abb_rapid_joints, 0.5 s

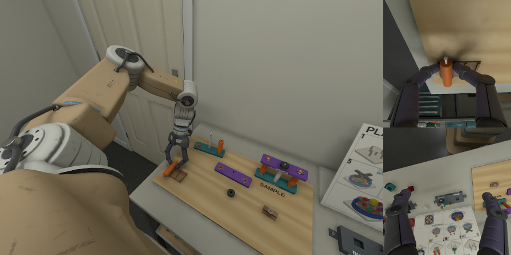R joints 145 28 -111 108 -83 46 74, 337 -230 308, 0 0 -100, 0 100 0, 126, tips 0 -74 146, 0 74 147. L joints 108 52 -133 95 -72 24 -126, 295 413 30, -33 -9 -94, 28 -96 0, 21, tips 0 18 146, 0 -20 147. Torso joints 467. Base. Head 48 39. Camera 81 65 548, 52 58 -63, 75 -67 0
T_ROB_R: MoveAbsJ [145.0,28.5,-110.6,108.1,-83.5,45.7,73.6], vmax, fine, tool0;
T_ROB_R: g_MoveTo 126.1;
T_ROB_R: Set_thumb [0.0,-74.4,146.1];
T_ROB_R: Set_index [0.0,73.6,146.7];
T_ROB_L: MoveAbsJ [108.2,52.4,-132.8,94.9,-71.7,23.9,-126.5], vmax, fine, tool0;
T_ROB_L: g_MoveTo 21.0;
T_ROB_L: Set_thumb [0.0,18.1,146.3];
T_ROB_L: Set_index [0.0,-19.6,147.2];
Set_torso [467.0];
Set_base [0.0,0.0,0.0];
Set_head [48.2,38.6];

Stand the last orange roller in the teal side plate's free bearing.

T_ROB_R: MoveAbsJ [145.0,28.4,-110.6,108.1,-83.5,45.7,73.6], vmax, fine, tool0;
T_ROB_L: MoveAbsJ [108.2,52.4,-132.8,94.8,-71.6,23.9,-126.5], vmax, fine, tool0;
T_ROB_L: g_MoveTo 1.7;
T_ROB_L: Set_thumb [0.0,7.1,142.7];
T_ROB_L: Set_index [0.0,-3.5,141.4];
Set_base [0.0,0.1,0.0];
